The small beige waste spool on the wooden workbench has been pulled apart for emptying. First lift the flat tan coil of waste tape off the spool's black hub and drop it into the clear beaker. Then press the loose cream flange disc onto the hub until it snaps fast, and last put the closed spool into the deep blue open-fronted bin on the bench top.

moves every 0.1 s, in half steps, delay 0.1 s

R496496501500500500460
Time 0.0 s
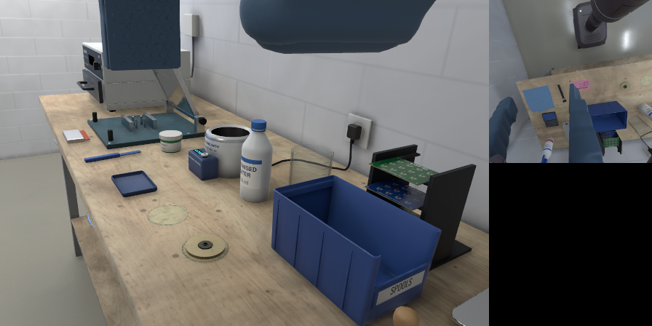C522 R488507296501600501448500585116e431424301

R496504518500500500460
R496514542500502498461
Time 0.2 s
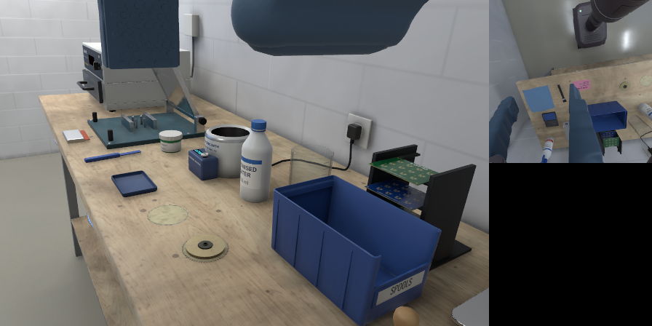C522 R488508297500600501448500586099e431424302

R495524566502502498500
R493530584503504496500
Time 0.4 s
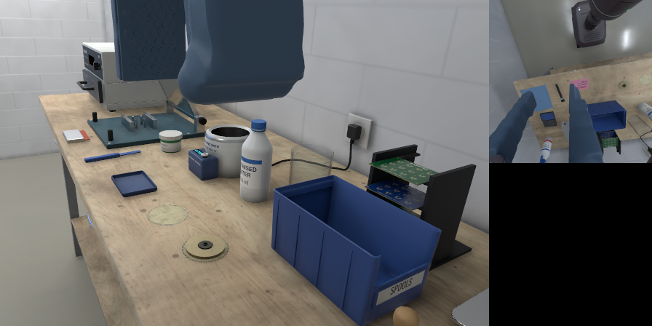C522 R488511305501600501449500586075e431424304

R496536593503504496500
R492536598505504497500
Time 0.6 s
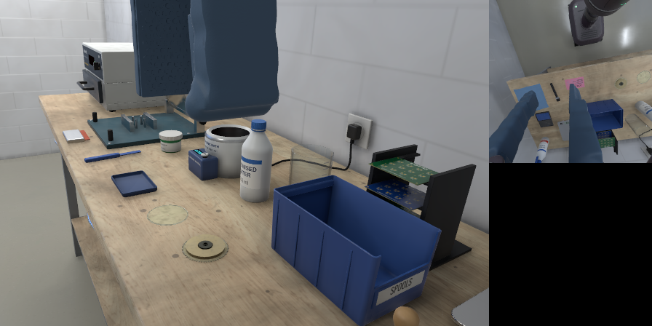C522 R488515315502600501450500587075e431424309

R494536599507504495500
R494536601507506495500
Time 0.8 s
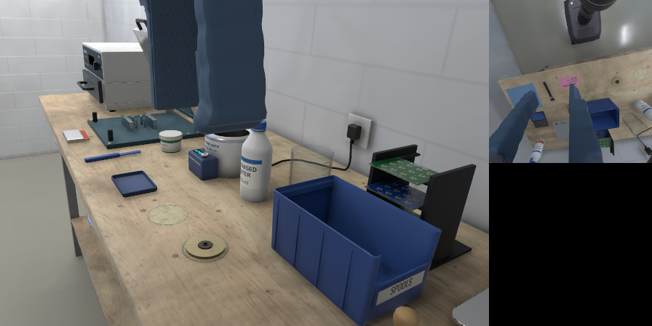C522 R488519323502600502451499587075e431425311

R494536601507506495500
R494536601507504495500
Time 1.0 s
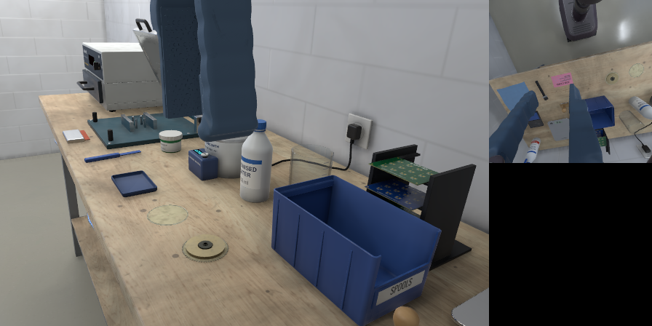C522 R488523334503600503453499588075e432426316

R496536601507504495500
R494538599507504495500
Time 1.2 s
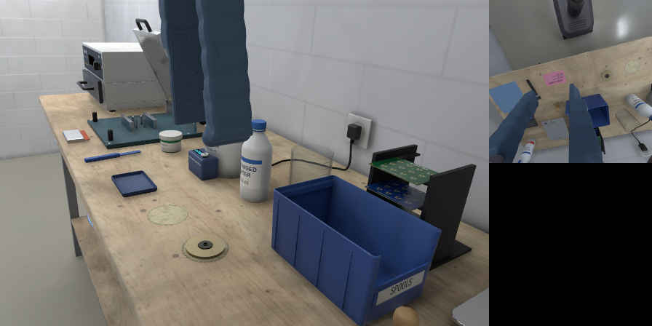C522 R487529348505600505455498589075e434428325

R496536599507504495500
R494536599505504495500
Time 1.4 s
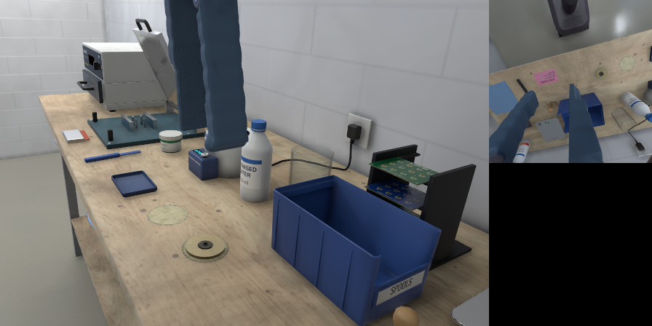C522 R487532356506600506456497590075e434429329

R496536599505504495500
R494538599507504497500
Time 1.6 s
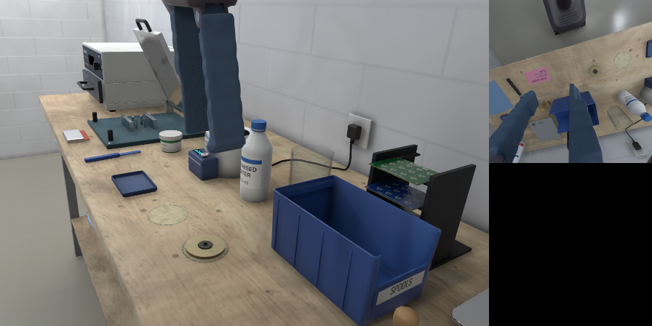C522 R487537367507600506457497590075e435430337

R496540599507504495500
R497544597507504495500
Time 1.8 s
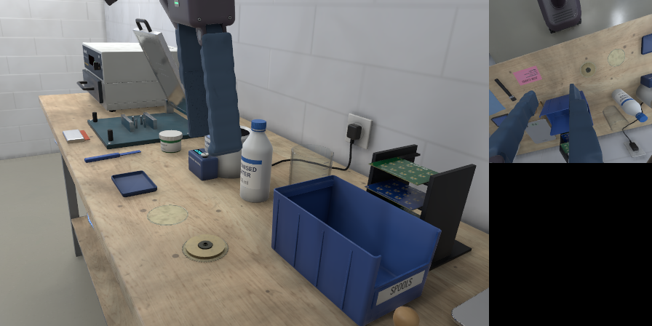C522 R487541378508599508459496591075e437433344

R494552591507506495500
R497562585507506495500
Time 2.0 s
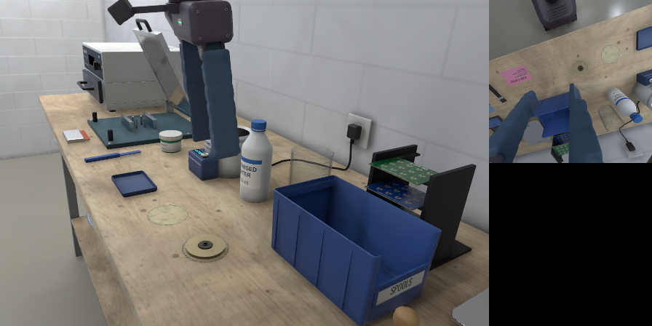C522 R487547388509599509460495592075e438436352

R497568575507504495500
R498576569509504496500
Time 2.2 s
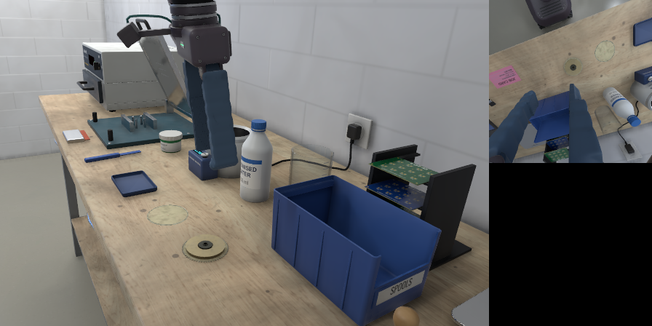C522 R487556399511599510463494593075e441443364

R496586558507504495500
R498588549507504495500
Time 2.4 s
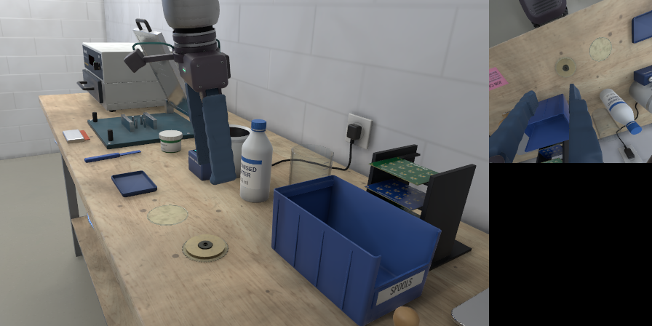C522 R487566406512599512464493593075e443449370

R497594536507504495500
R501588527507504495500
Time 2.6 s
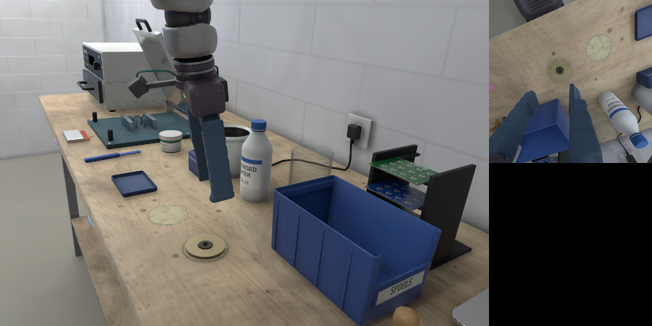C522 R487574410512598513465492593075e444453373

R500574518507504495500
R498558508
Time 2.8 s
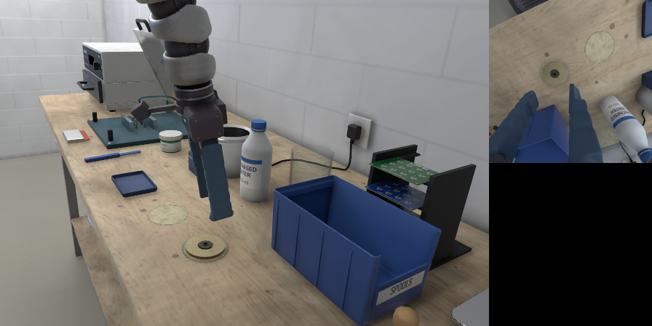C522 R487586413513598514467491594075e448463378

R501532504505502497500
R500510500
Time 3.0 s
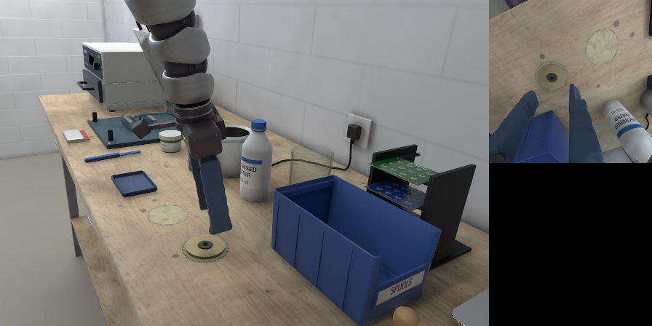C522 R487591414514598515467490594075e449466378

hold
hold
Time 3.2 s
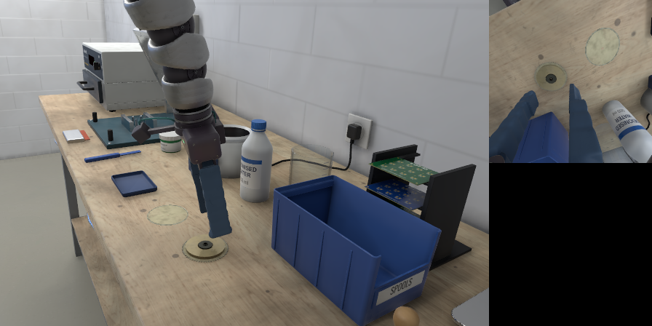C522 R487591413514598516467489594075e449466378

hold
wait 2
R498494498
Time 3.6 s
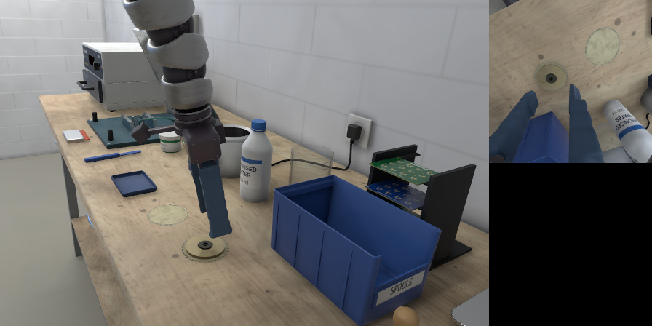C522 R487591413515598516467489594075e449466378

hold
hold
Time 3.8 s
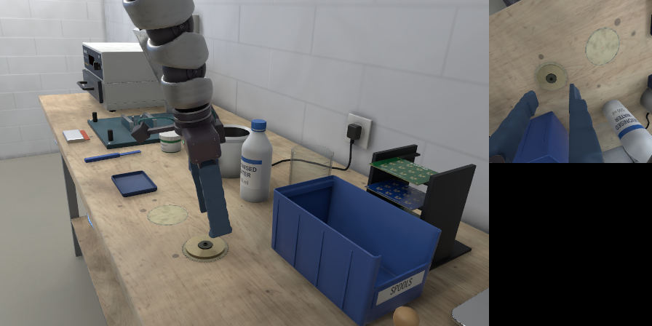C522 R487590413515598516467489594075e449466378

R498500500
R496518497
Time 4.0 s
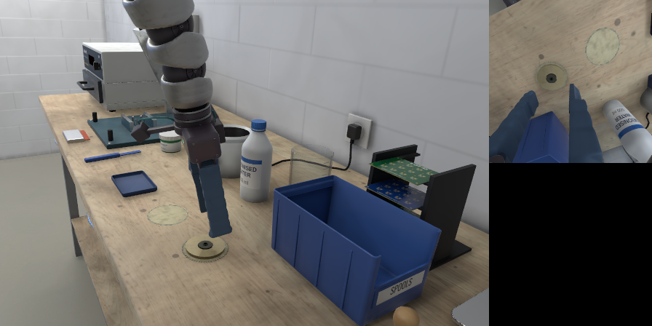C522 R487591413515598516467489594075e449466378

R496536497
R497544495
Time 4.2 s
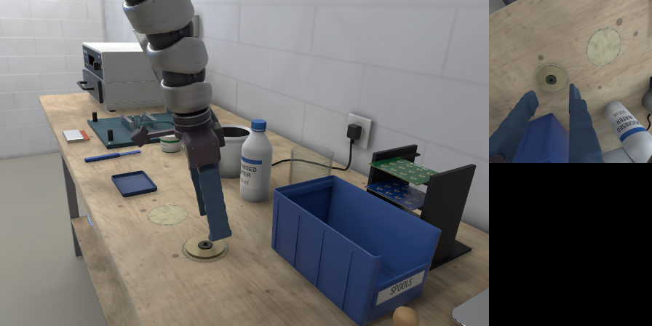C522 R487595413515598516467489594075e450469379

R495540497
R496530497
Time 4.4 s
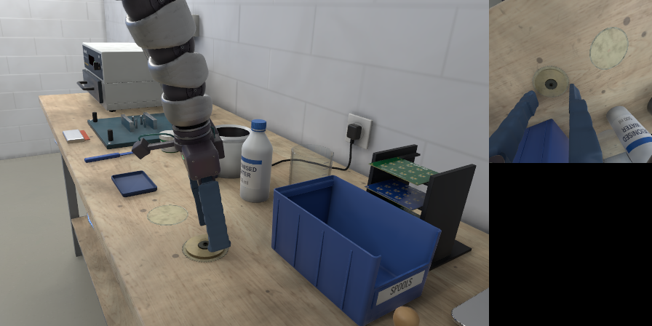C522 R486600413514598516467489594075e452473380

R500518500
R500506498
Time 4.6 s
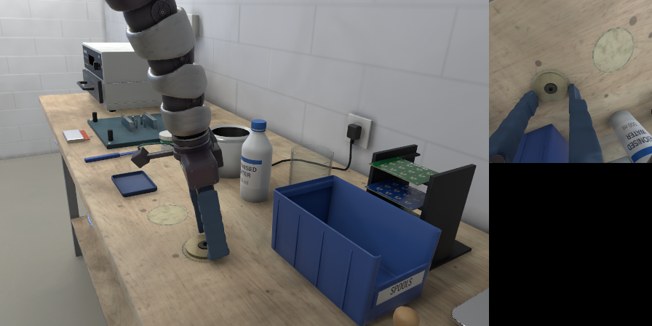C522 R486602413514598516467489594075e452474380

hold
R498500500
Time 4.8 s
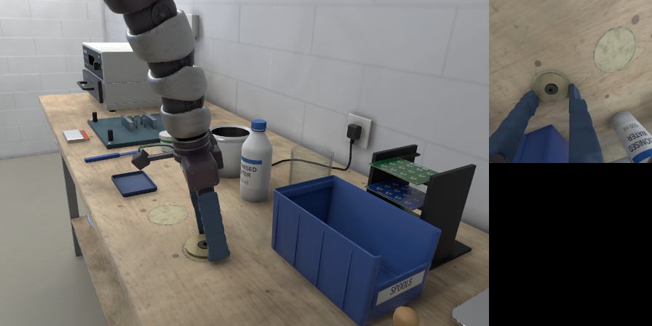C522 R486603413515598516467490594075e452475381

hold
R498500500502500500487
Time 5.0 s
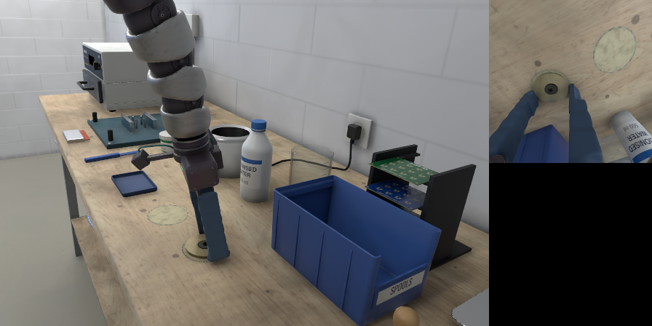C522 R486603413515598515467490594075e452475381

hold
hold
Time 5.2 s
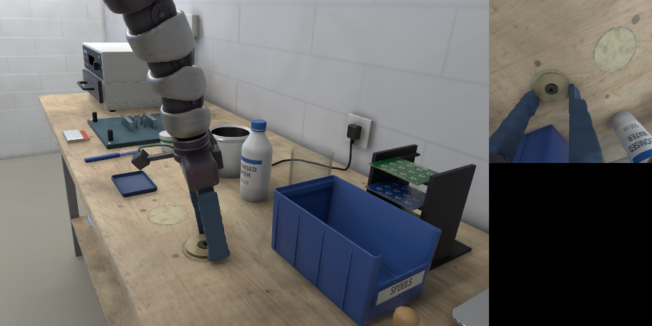C522 R487603413515598515468490594070e452475381

R498502500
hold
hold
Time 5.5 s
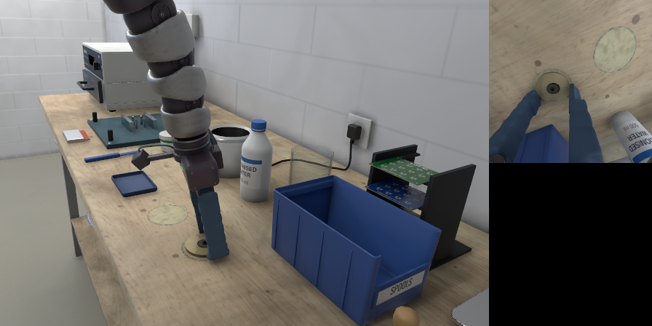C522 R487603413515598515468490594070e452475381

R498486500502500500490
R498466500
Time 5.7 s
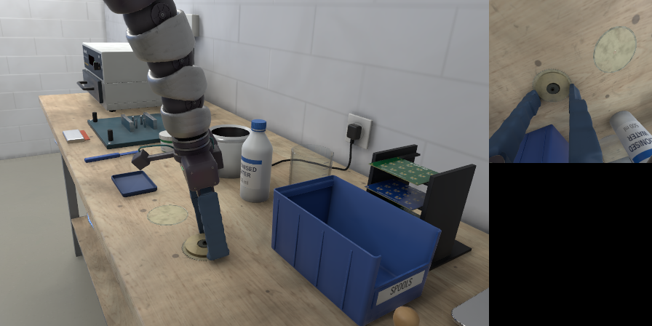C522 R487602413515598516467490594070e452475380

R498440500502498498500
R500422500503496495500
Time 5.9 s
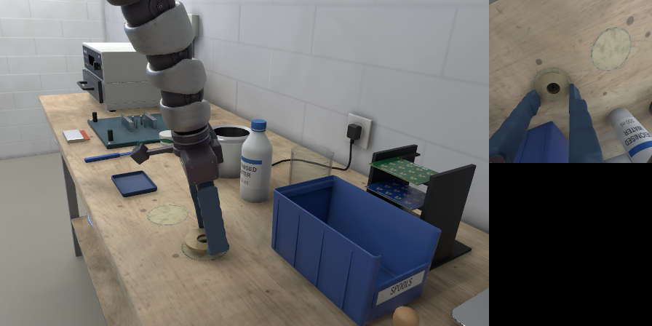C522 R486596413516597517467489594070e450470378

R502408500504494493500
R502396500504492491500
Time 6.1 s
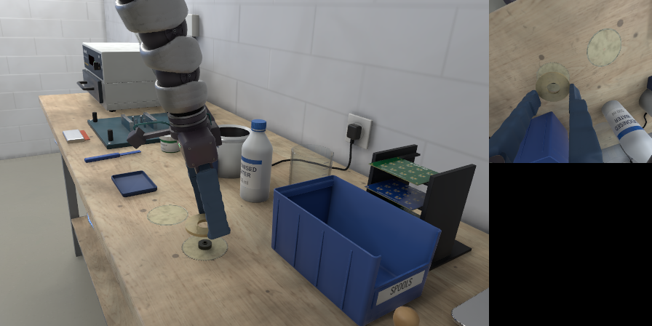C522 R487589413518597518465489593070e448466377

R500392500504492491500
R502390502504490491500
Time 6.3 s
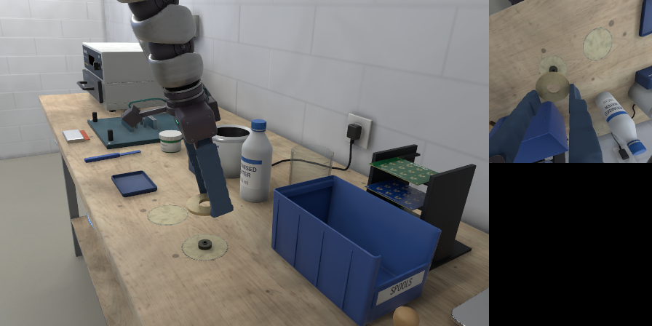C522 R487577413521595521462489592070e444458373

R508394510504490491500
R520396522505490487500
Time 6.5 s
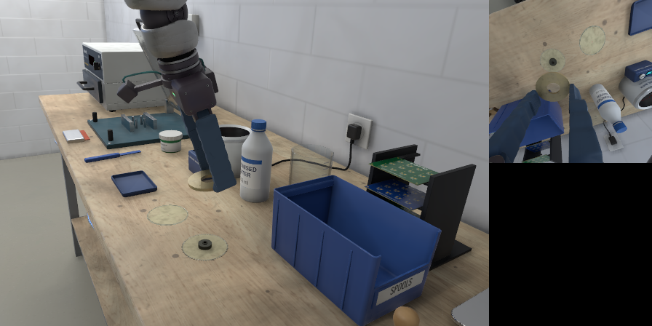C522 R488562414525594524457489590070e437447368

R535410540505488485500e475464505
R548424555505488485500e492482519
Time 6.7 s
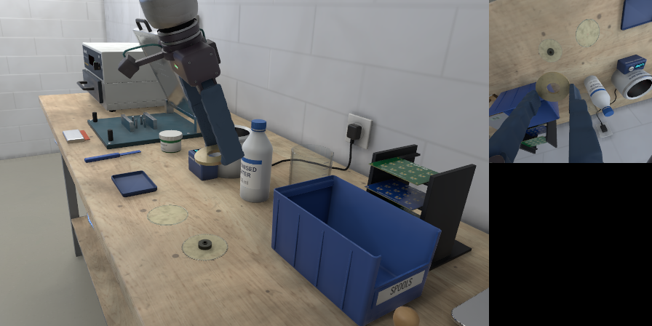C522 R490555417529592526454489588070e435444367

R562446568506490483500e513502529
R569468575506490483500
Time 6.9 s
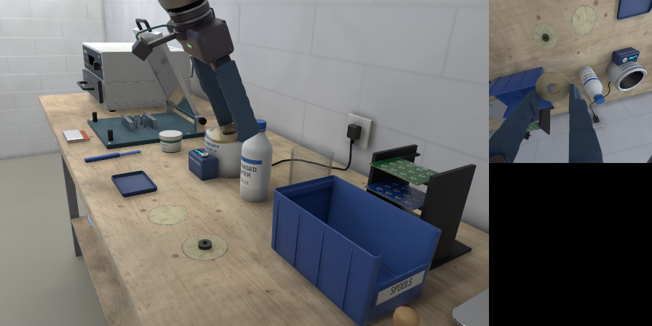C522 R498546425533590529449491585070e435442371

R572484580506492483500
R572496580507492483500
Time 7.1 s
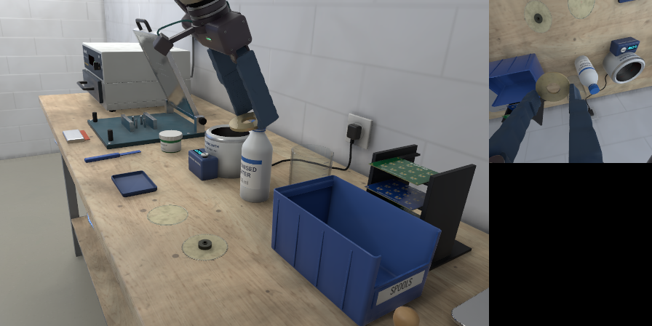C522 R504545432536588531446493584070e437444373

R570502579507492485500
R572502580507494485500
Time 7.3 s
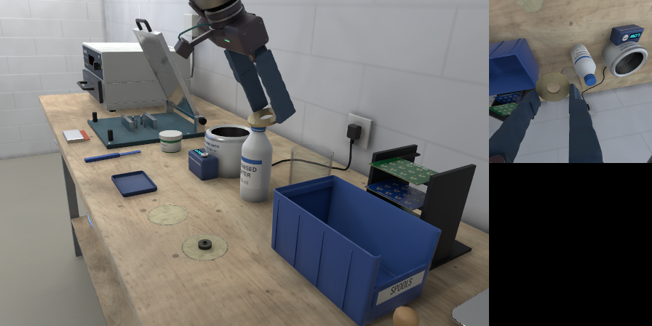C522 R515544443539585534443494582070e443451382

R572510580506494483500
R570518577506492481500
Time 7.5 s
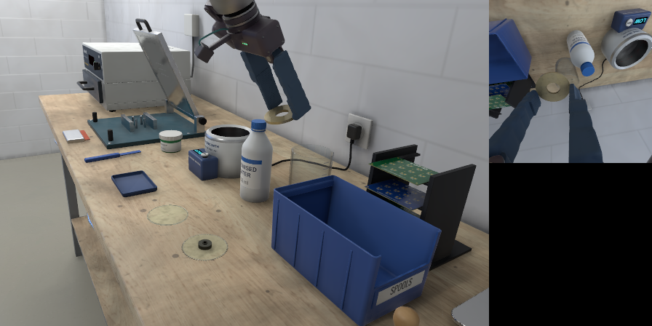C522 R523545452542583536440496580070e447458388

R565534572505494485500
R560552565504496489500
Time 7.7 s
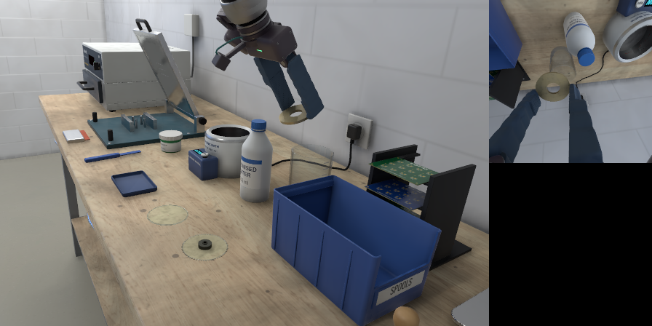C522 R528548458545581537438498579070e449461391

R549562553
R535562540
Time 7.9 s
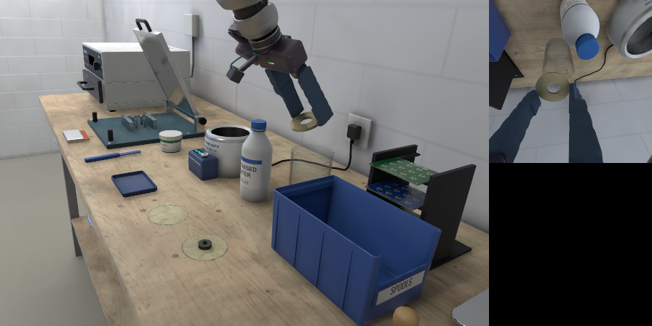C522 R536556466546580538437499578070e455477400

R524550525
R513542515
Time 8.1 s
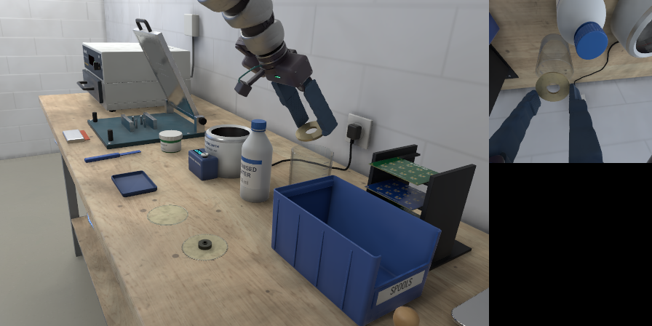C522 R538561469547580538437499578070e456481402

R507518507
R502506500
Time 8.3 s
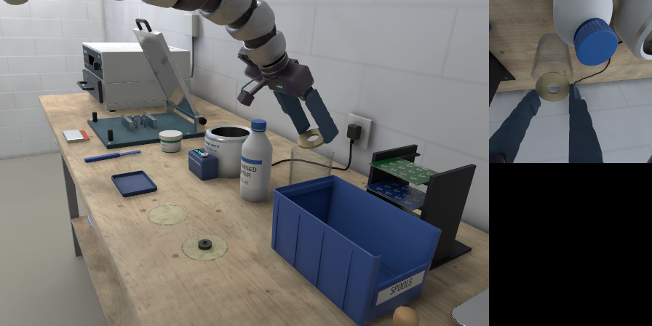C522 R540565470547579539438499578070e458487404

hold
hold
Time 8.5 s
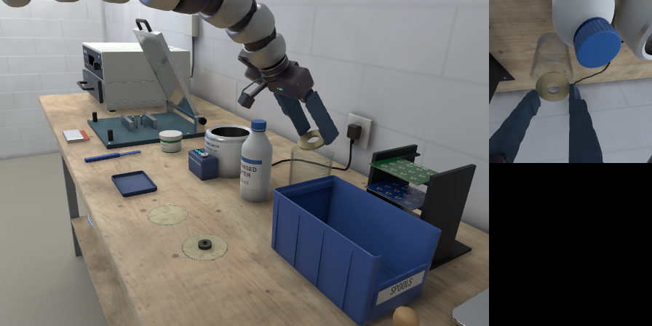C522 R540565470548579539438499578070e458487404

hold
hold
R498496498500500500530
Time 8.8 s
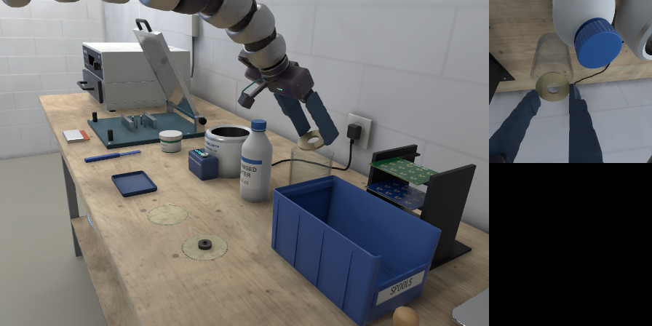C522 R540565470548579539438499578070e458487404

hold
hold
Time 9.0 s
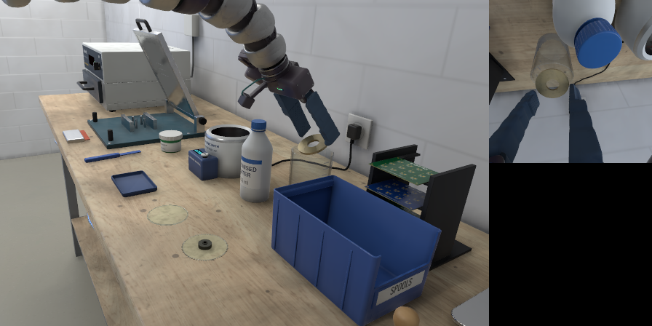C522 R540565470547579539438499578080e458487404

hold
hold
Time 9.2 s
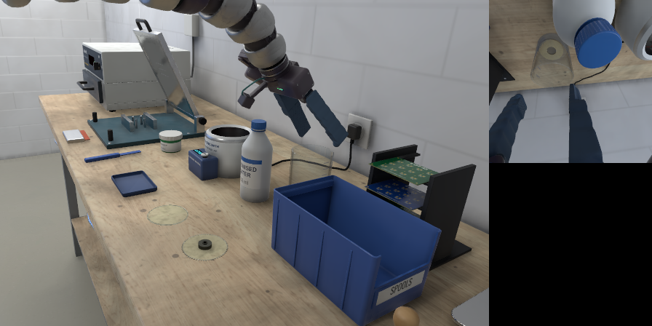C522 R540565470547579539438499578100e458487404

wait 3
R489478494503508505500
R480456490504516511500
